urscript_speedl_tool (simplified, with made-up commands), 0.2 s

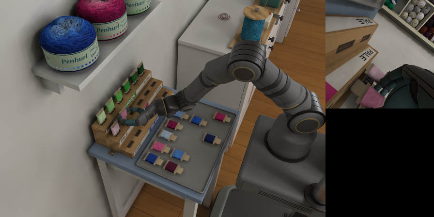R -133 810 714, -90 18 40, -41 -1 -91, 30, tips 12 18 104, 18 60 105, 3 61 105. Base. Camera 922, 0 74 68, 100 0 0

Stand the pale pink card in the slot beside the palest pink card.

speedl(in_tool([0.008, -0.001, 0.002, 0.00, 0.00, 0.00]), a=5)
rq_move(208)
set_thumb([0.008, 0.001, 0.000])
set_index([0.000, 0.000, 0.000])
set_middle([0.005, 0.002, 0.000])
set_base([0.000, 0.000, 0.00])
